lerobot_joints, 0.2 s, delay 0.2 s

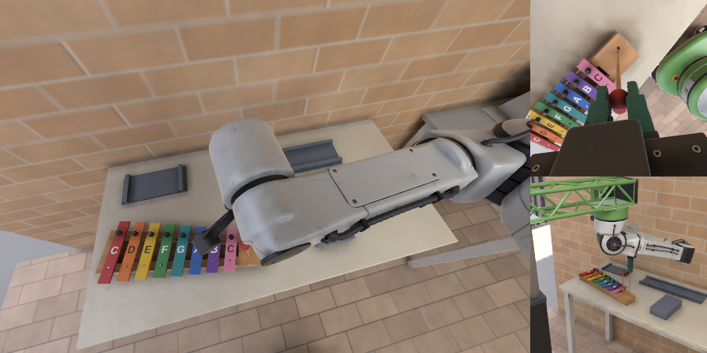R joints 26 74 -97 139 74 -98 145, 630 220 1019, 0 0 -100, -52 -85 0, 22. Torso joints 517. Base. Camera 509 199 1422, 51 3 -86, 5 -100 0
{"j1.pos": 25.6, "j2.pos": 74.0, "j3.pos": -97.3, "j4.pos": 138.8, "j5.pos": 74.2, "j6.pos": -97.5, "j7.pos": 144.8, "grip.pos": 23, "t1.pos": 517.3, "forward.pos": 0.0, "left.pos": 0.0, "turn_left.pos": 0.0}

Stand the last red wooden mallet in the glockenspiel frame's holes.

{"j1.pos": 25.5, "j2.pos": 73.9, "j3.pos": -98.8, "j4.pos": 138.4, "j5.pos": 72.9, "j6.pos": -96.4, "j7.pos": 144.7, "grip.pos": 0, "t1.pos": 516.4, "forward.pos": -0.2, "left.pos": -0.1, "turn_left.pos": 0.0}
